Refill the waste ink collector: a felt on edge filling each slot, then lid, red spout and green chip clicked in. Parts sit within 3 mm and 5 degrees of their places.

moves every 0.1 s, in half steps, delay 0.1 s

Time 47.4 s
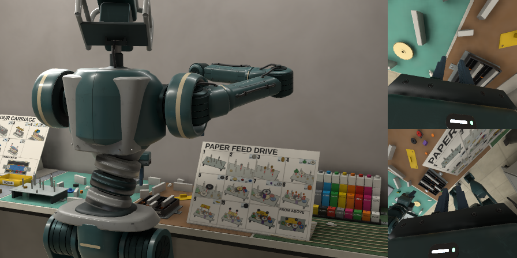C509 R507572673500600500558500419019e566522628 L444630718500600500599500488029e378544702

L417510552500486500500
L430520546500488502500
L454528529500492502500
L482528512500496500500
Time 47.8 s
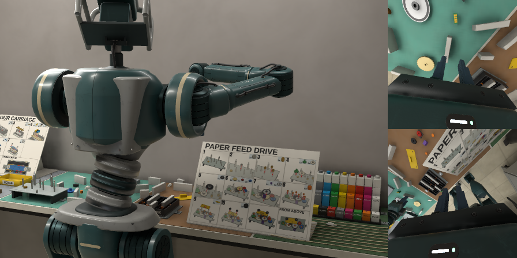C509 R507572673500600500558500419019e566522628 L426633729500600500600500498029e367545698

L496520503
hold
hold
hold
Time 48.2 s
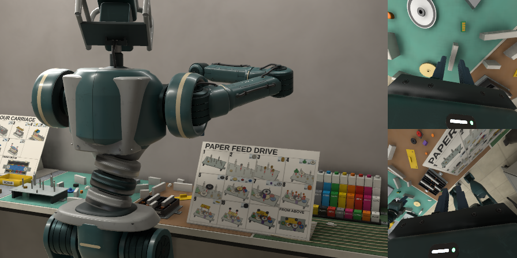C509 R507572673500600500558500419019e566522628 L424637731500600500600500500029e366547698

hold
L502508498500498500490
L502518496500496500500
L500522496
L500520498
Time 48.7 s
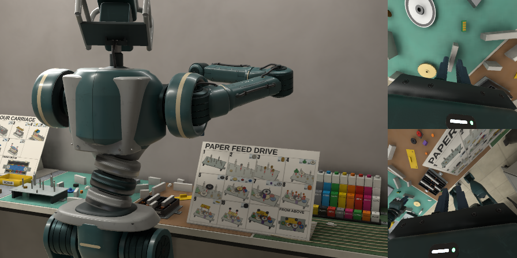C509 R507572673500600500558500419019e566522628 L424639730500600500600500502019e367548698

L500512500e508500503
L500506502
hold
hold
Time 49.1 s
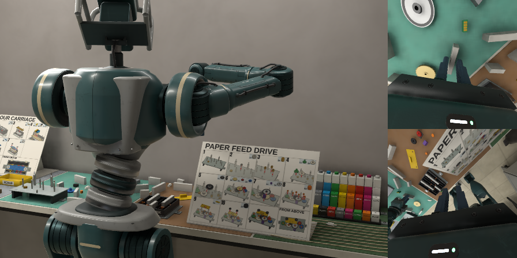C509 R507572673500600500558500419019e566522628 L424641730500600500600500502019e368548698

hold
L500500500500500500480
hold
hold
hold
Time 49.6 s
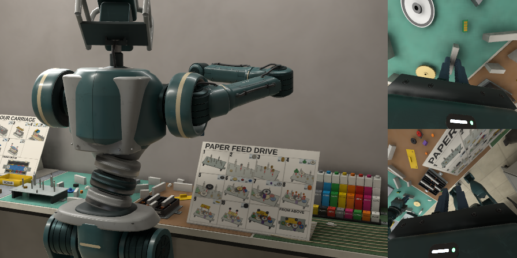C509 R507572673500600500558500419019e566522628 L424641730500600500600500502011e368549698

hold
hold
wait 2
L500480500
L502458498
